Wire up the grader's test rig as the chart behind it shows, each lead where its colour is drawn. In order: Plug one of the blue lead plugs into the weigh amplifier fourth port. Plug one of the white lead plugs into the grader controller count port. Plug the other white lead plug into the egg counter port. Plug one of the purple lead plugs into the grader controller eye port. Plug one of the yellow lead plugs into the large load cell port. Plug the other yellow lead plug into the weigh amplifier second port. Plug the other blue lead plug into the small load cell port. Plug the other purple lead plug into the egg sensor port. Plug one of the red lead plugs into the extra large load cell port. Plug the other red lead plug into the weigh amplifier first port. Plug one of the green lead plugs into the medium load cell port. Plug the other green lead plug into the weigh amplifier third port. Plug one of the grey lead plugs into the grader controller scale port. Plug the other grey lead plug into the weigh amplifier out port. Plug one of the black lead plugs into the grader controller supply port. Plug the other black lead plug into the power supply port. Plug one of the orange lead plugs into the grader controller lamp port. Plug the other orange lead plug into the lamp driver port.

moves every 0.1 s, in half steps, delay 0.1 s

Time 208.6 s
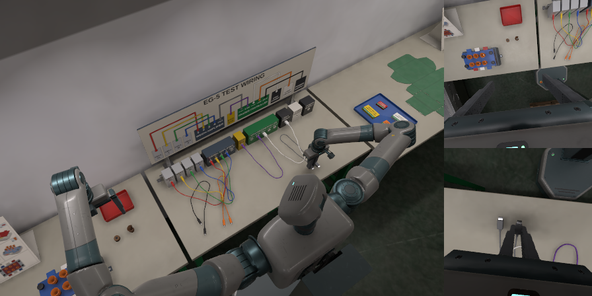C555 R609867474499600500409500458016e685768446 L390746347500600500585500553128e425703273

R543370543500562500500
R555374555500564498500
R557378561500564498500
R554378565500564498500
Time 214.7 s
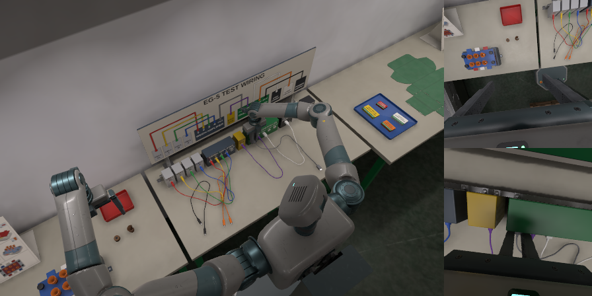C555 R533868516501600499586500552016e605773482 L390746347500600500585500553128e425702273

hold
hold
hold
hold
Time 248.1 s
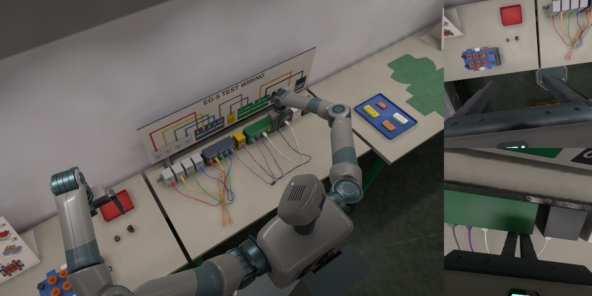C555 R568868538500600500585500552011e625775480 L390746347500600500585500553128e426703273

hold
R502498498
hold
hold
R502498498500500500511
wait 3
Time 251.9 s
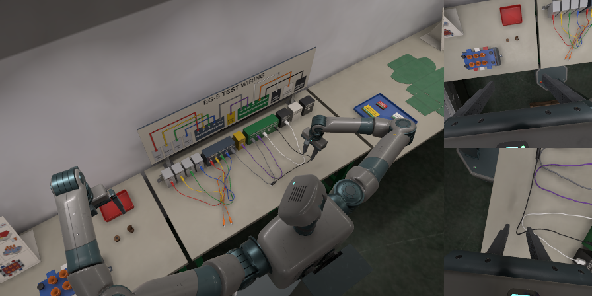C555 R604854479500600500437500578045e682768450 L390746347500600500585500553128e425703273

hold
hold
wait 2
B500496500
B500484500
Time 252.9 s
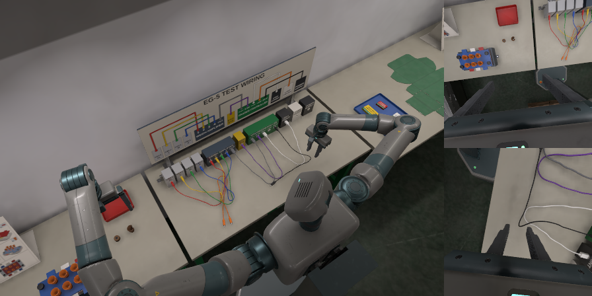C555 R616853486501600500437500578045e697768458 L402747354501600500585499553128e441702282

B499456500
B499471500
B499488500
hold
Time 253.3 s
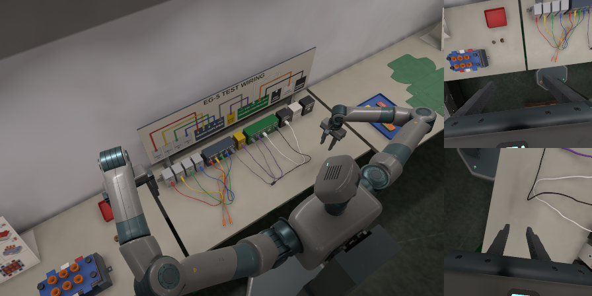C555 R632854496500600499437500578045e708768466 L419745364499600499585501553128e452703289

hold
hold
hold
hold
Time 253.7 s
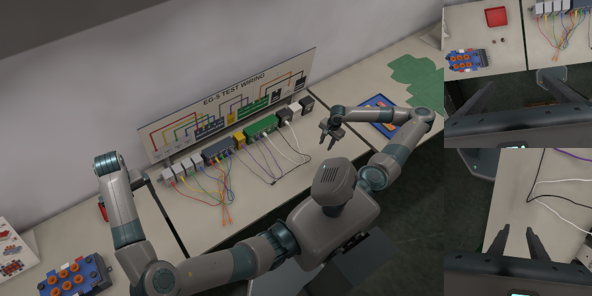C555 R629853494501600500437500578045e708768465 L415747361501600500585499553128e452703288

hold
hold
hold
hold
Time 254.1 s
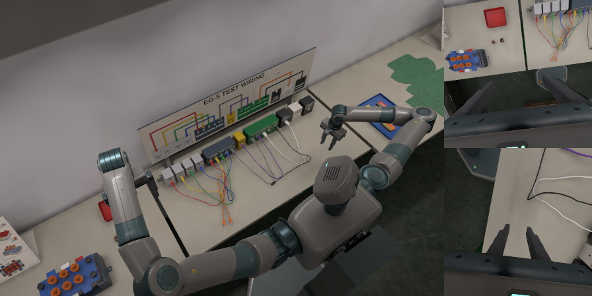C555 R631854495500600500437500578045e708768465 L417746363500600500585500553128e452703289

hold
hold
hold
R482500488
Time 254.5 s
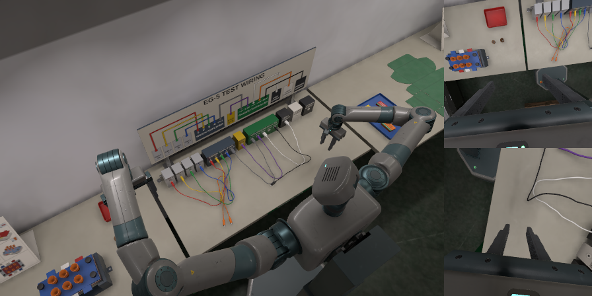C555 R630854495500600500437500578045e708768465 L417746362500600500585500553128e452703288

R459502473
R429504456
R407506444
R391506435
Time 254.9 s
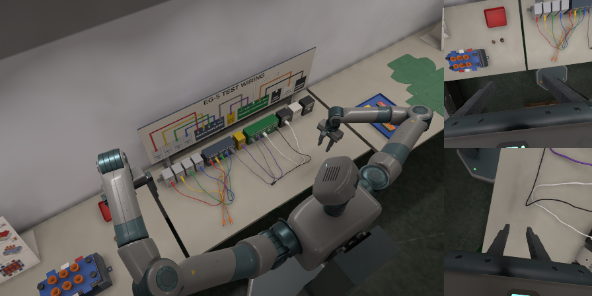C555 R623854491501600500437500578045e702768471 L417746362500600500585500553128e452703289

R386506429e394504576
R384508427e384504575
R382506425e376504573
R382506427
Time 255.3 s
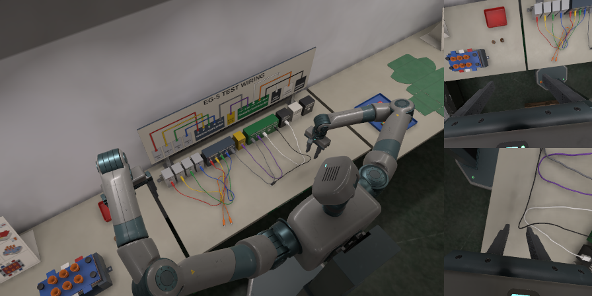C555 R604856480501600500437500578045e684769484 L417746362500600500585500553128e452703288

R382508427
R382508427
R382508427
R384508427e343518534
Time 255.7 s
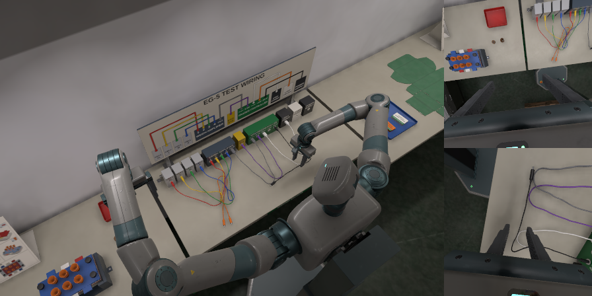C555 R584857468501600500437500578045e660772493 L417746362500600500585500553128e452703288

R386510427e341518524
R392520431e352526515
R405534440e372536505
R433546456e408540498
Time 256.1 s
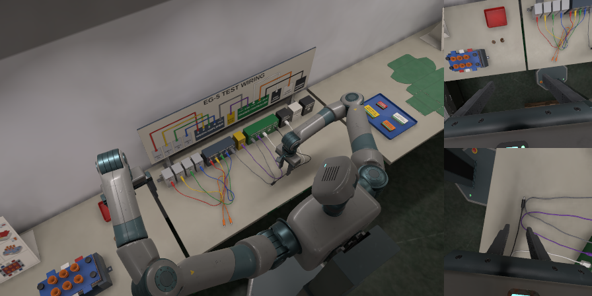C555 R565860457501600500437501578045e635776497 L416746362500600500585500553128e452703288

R461550475
R484536488
hold
R502506498
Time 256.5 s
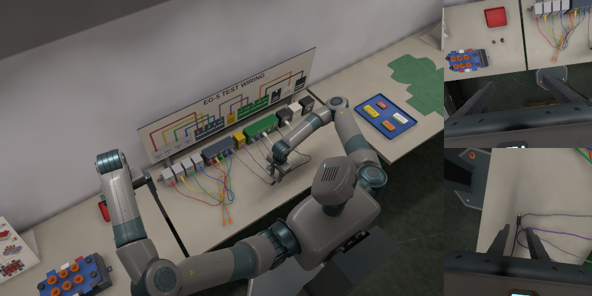C555 R558867452501600500437501578045e628781496 L416746362500600500585500553128e452703288

hold
hold
hold
hold
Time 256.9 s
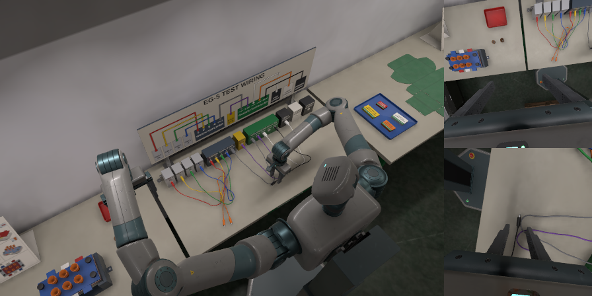C555 R558867452501600500437500578045e628781496 L416746362500600500585500553128e452703288

hold
R504498500
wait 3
R486504486500500500487
R469512471500500500475
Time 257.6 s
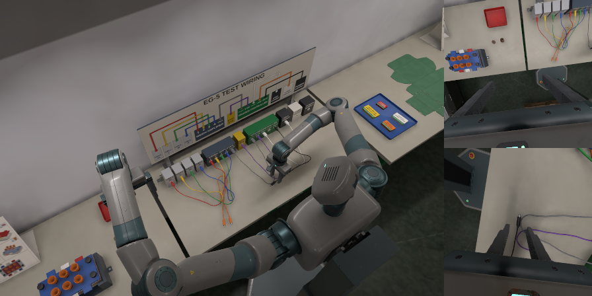C555 R558867452501600500437500578033e628781496 L416746362500600500585500553128e452703288

R453520459
R449526457
R463530465
R478532479
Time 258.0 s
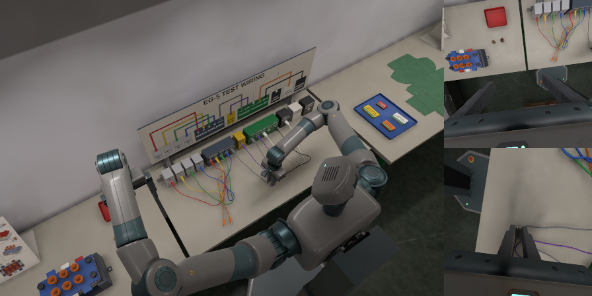C555 R550871446501600500437501578020e616785495 L416746362500600500585500553128e452703288

R494532492
R500530496
R506526502
R510520506
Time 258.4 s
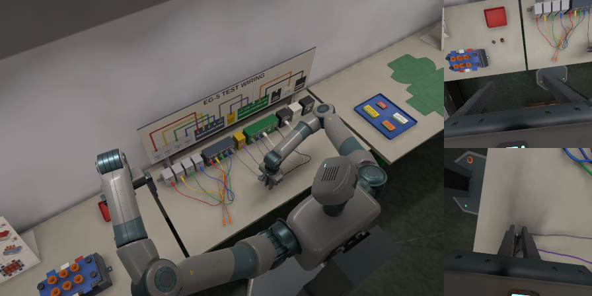C555 R549877445501600500437501578020e615789494 L417746362500600500585500553128e452703288

R518512512
R526506517
R530502521
R531502523
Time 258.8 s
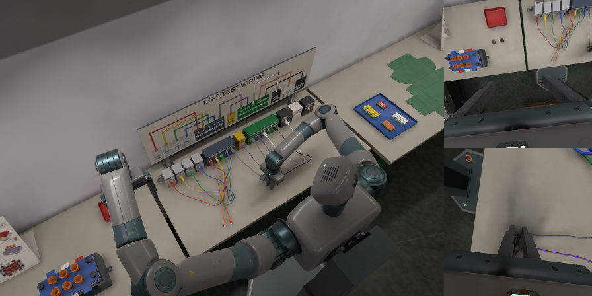C555 R551878447500600500437500578020e619790494 L416746362500600500585500553128e452703288

R531502523
R532502521
R526502515500500500497
hold
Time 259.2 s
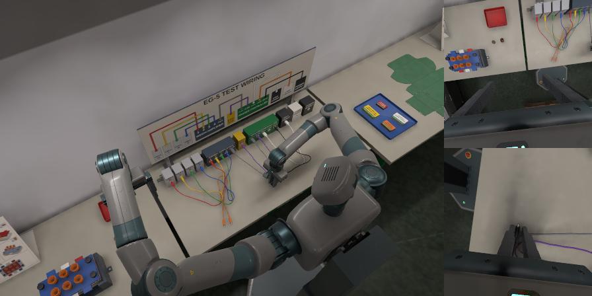C555 R555878451500600500437499577018e625789495 L416746362500600500585500553128e452703288

hold
hold
hold
R508502496498500498500
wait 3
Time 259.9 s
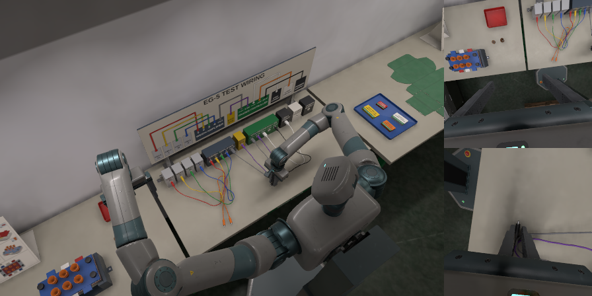C555 R556878452499600501437499577018e626789495 L416746362500600500585500553128e452703288

R506502496
hold
R504502494
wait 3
R504502494498500498492
hold
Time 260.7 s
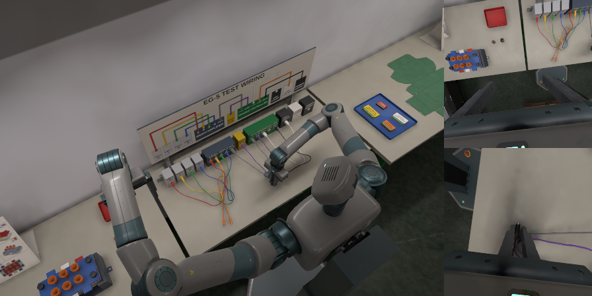C555 R556878451500600501437499577018e625789495 L416746362500600500585500553128e452703288

hold
hold
hold
hold
R502500500500500500494
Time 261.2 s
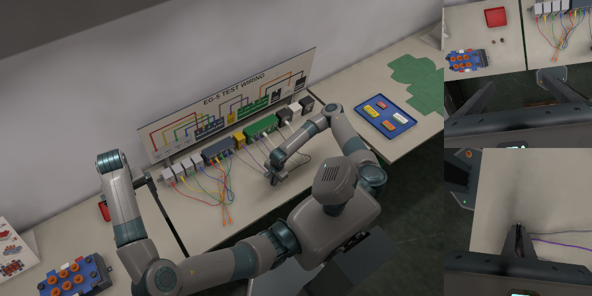C555 R556878451501600500437500577011e625789495 L416746362500600500585500553128e452703288

R502500500500500500494
R502486500500502500495e498486504
R502462500500504500500
R508428502500512500500
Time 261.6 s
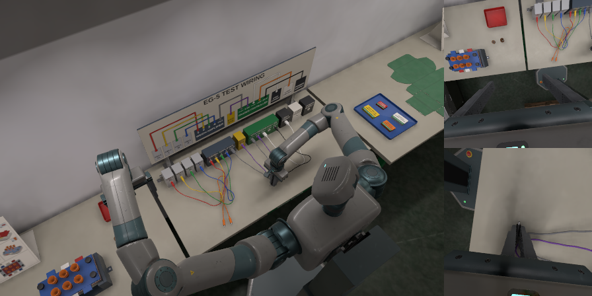C555 R556878451501600500437501578011e625787495 L416746362500600500585500553128e452703288

R516396506500524500500
R542392517500534500500
R575408534500540500500
R607434549500542500500
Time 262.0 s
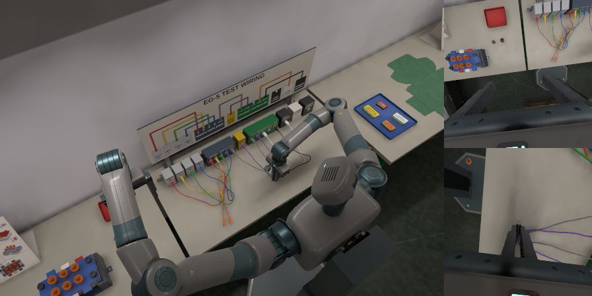C555 R559862453500600500448500585011e632778497 L416746362500600500585500553128e452703288

R625456559500542500500e656464488
R633468563500542500500e669466476
R635474565500540498500
R633478565500540498500
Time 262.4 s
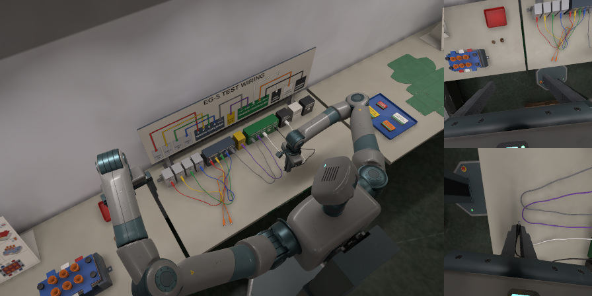C555 R579855462500600500470500595011e660772493 L417746362500600500585500553128e452703288

R630478569500540498500
R626482575500540500500
R624484581500540500500e636482427
R620488589500540500500
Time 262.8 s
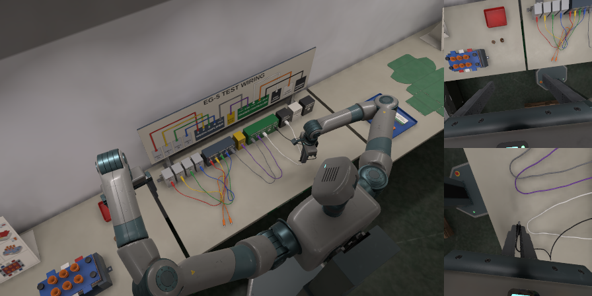C555 R600851474500600499492501600011e686770482 L417746362500600500585500553128e452703289

R616490595502540498500
R610492601502540498500
R606494604502540498500
R599498608500540500500
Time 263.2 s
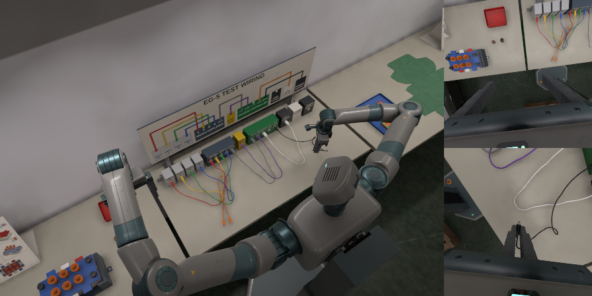C555 R619850490500600499515501599011e702768471 L417746362500600500585500553128e452703288

R593502614502542500500
R581504622502542500500
R565508630502544498500
R545512637502544498500e465498533
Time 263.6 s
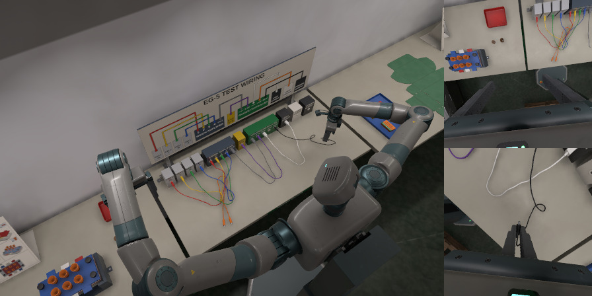C555 R633851509499600499538501592011e706768468 L417746362500600500585500553128e452703288

R523516643502544498500e441500551
R503518646502542498500e423504562
R485522644502540498500e406508570
R475526641504540498500e394514572
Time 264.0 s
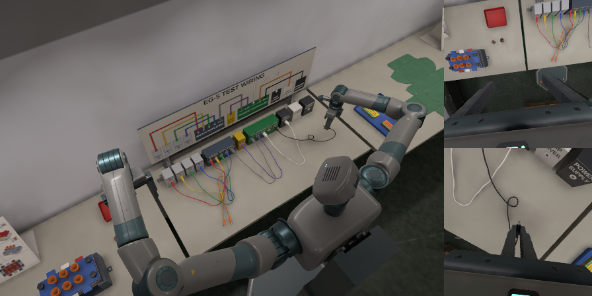C555 R638853532500600498560502580011e695769476 L417746362500600500585500553128e452703288

R469528639504540498500e380518573
R465532631504538500500e374526569
R463542617504536500500e373532559
R466552595504532500500e379536549
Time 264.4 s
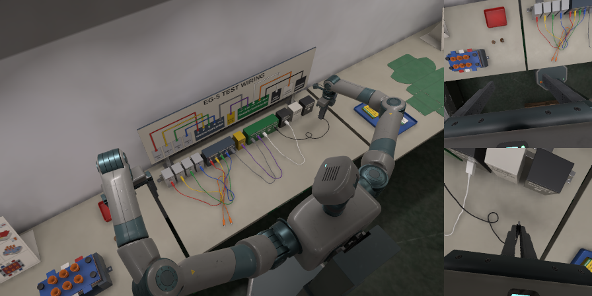C555 R633859555500600498576501565011e676772487 L417746362500600500585500553128e452703288

R470554569502528498500e391540537
R477544543502520498500e419536524
R483526522e452520511
hold
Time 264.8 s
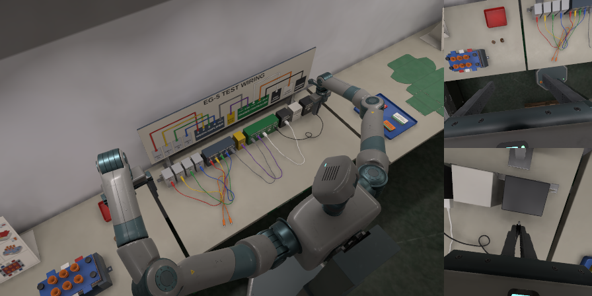C555 R629867567500600499585501553011e663778492 L417746362500600500585500553128e452703288

hold
hold
hold
hold
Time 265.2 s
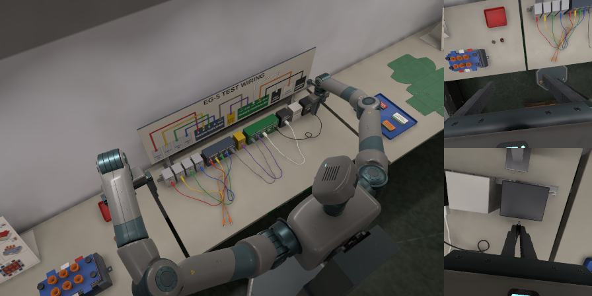C555 R628868567500600500585500552011e662777492 L417746362500600500585500553128e452703288

hold
R498498498
hold
hold
hold
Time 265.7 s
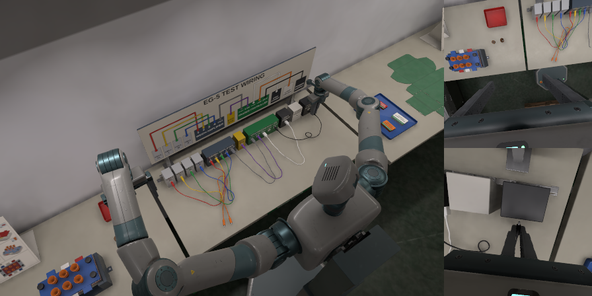C555 R628868567500600499585500552011e662777492 L417746362500600500585500553128e452703288

R496498504
R494498510
R492498514
R492498514
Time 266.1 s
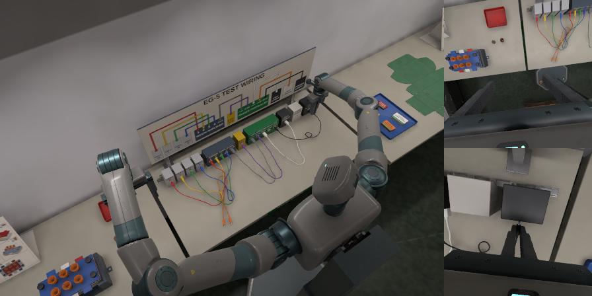C555 R627868569500600499585500552011e659778493 L417746362500600500585500553128e452703288

R492498514
R492498512
R494498512
R494498510
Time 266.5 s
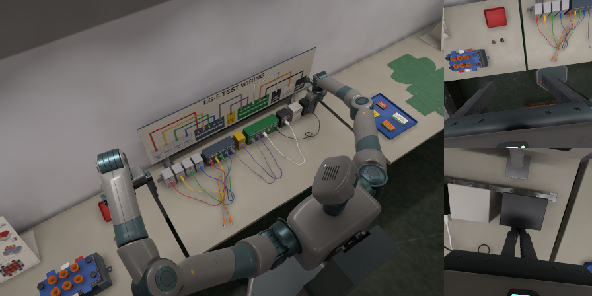C555 R626868571500600499585500552011e655779494 L417746362500600500585500553128e452703288

hold
hold
hold
hold
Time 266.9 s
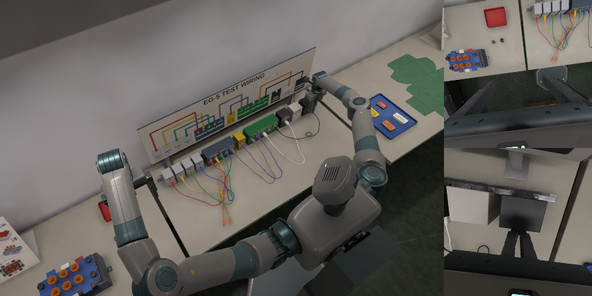C555 R626868572501600499586500552011e652780494 L417746362500600500585500553128e452703288

R494496506
R492496512
R490496514
R488496516
R486496520
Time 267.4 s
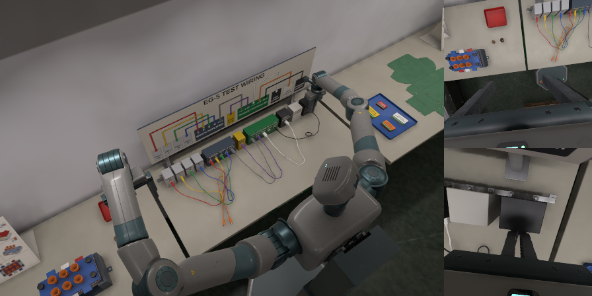C555 R625868572501600498585500552011e649780495 L417746362500600500585500553128e452703288

R483496522
R488496516
hold
hold
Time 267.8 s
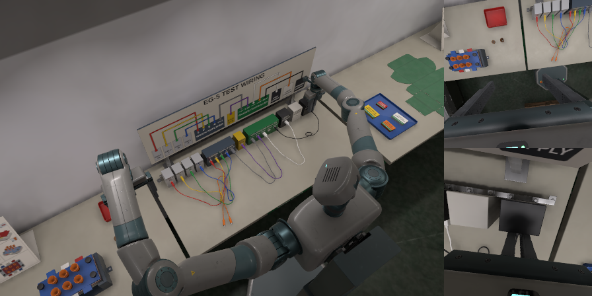C555 R625868573502600497585500552011e645782495 L417746362500600500585500553128e452703289

hold
R494496508
R498496502
R498496500
